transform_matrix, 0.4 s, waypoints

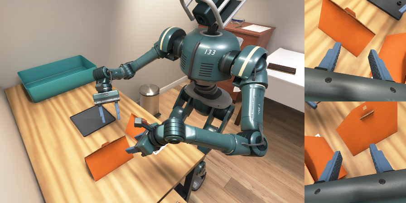R 547 -123 139, 28 63 -72, 91 -41 -1, 55. L 562 56 139, 26 -68 -69, -93 -37 1, 55. Base. Camera 791 403 658, -54 -58 -61, -72 69 -1
right matrix: 0.301 0.911 0.282 0.547 0.655 -0.413 0.633 -0.123 0.693 -0.006 -0.721 0.139; gripper: 0.055
left matrix: 0.255 -0.931 0.261 0.562 -0.638 -0.365 -0.678 0.056 0.727 0.007 -0.687 0.139; gripper: 0.055
base: 0.000 0.000 0.000

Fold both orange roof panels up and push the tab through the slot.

done
